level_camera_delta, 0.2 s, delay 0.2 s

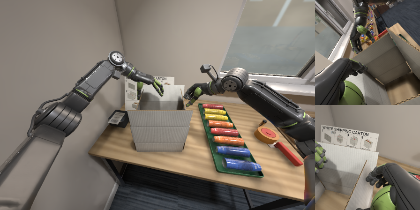R 152 314 443, -54 84 1, 8 4 100, 61, tips 15 9 124, 19 86 125, 4 84 126, -12 85 121, -27 87 110. L -36 298 459, 21 98 0, -98 21 -4, 96, tips 15 18 121, 21 -104 125, 4 -106 125, -13 -107 122, -28 -104 102. Base. Head -5 38. Camera 619, 0 61 79, 100 0 0

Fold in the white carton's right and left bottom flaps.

R458534500500499492499i503498500m500500500r500500500l500500500 L540527498500501502498t500489504i500499500m500500500r500500500l499500500 B500500500 E500500
